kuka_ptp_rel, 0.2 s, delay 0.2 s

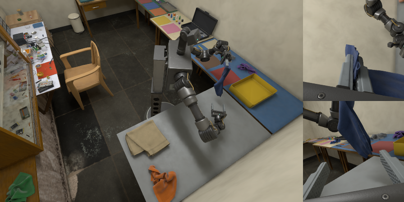R joints 60 60 -112 98 30 49 -116, 448 -213 924, 12 99 9, 99 -12 0, 88. L joints 52 16 -17 117 -69 13 167, 447 -12 1210, -11 -99 0, 1 0 -100, 4. Torso joints 731. Base. Camera -115 -977 2038, -3 56 -83, 100 7 1

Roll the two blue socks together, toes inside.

L: GRIP(4.1)
